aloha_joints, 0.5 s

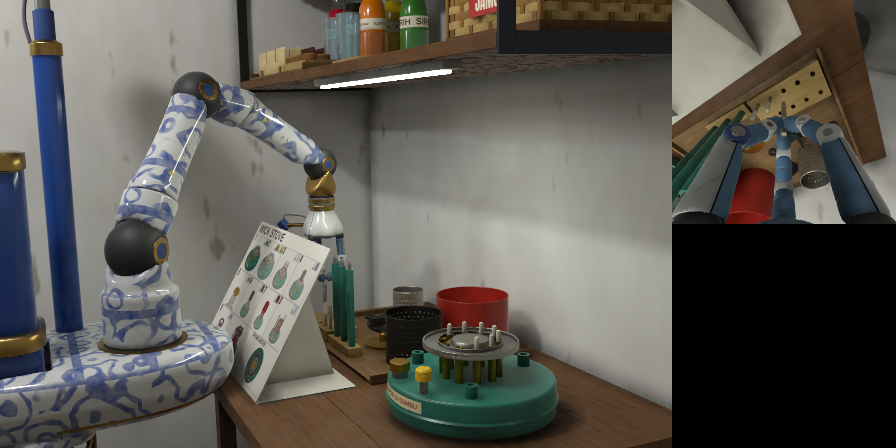R joints -46 31 -29 98 18 56 -18, 493 199 143, 1 1 -100, 87 49 1, 2, tips 0 -9 146, 8 4 146, -9 5 147. Torso joints 532. Base. Camera -107 -1376 500, 37 92 -14, 93 -38 -3
[-0.804, 0.534, -0.502, 1.705, 0.306, 0.971, -0.318, 0.02, 0.000, -0.009, 0.146, 0.008, 0.004, 0.146, -0.009, 0.005, 0.147, 0.532, 0.000, 0.000, 0.000]

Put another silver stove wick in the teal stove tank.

[-0.616, 0.526, -0.559, 1.568, 0.297, 1.129, -0.516, 0.00, 0.000, 0.002, 0.141, -0.006, -0.004, 0.138, 0.004, -0.002, 0.139, 0.533, 0.000, 0.000, 0.000]
